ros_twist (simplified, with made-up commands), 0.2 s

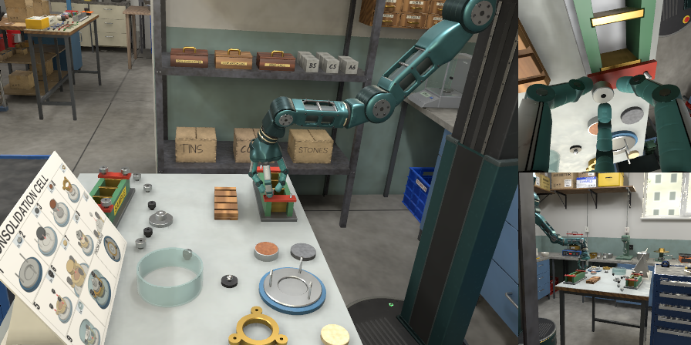R 578 -73 937, -13 17 -98, -60 77 21, 33, tips 0 -25 153, 22 13 153, -21 12 153. Base. Camera 1035 1017 1538, -33 -85 -42, -94 33 7

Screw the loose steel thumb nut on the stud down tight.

twist: {linear: {x: 0.004, y: -0.001, z: 0.001}, angular: {x: -0.02, y: -0.03, z: 1.59}}
gripper: {position: 0.025}
thumb: {thumb_x: 0.000, thumb_y: 0.006, thumb_z: 0.000}
index: {index_x: -0.008, index_y: -0.005, index_z: -0.007}
middle: {middle_x: 0.008, middle_y: -0.003, middle_z: -0.005}
cmd_vel: {linear: {x: 0.000, y: 0.000}, angular: {z: 0.00}}
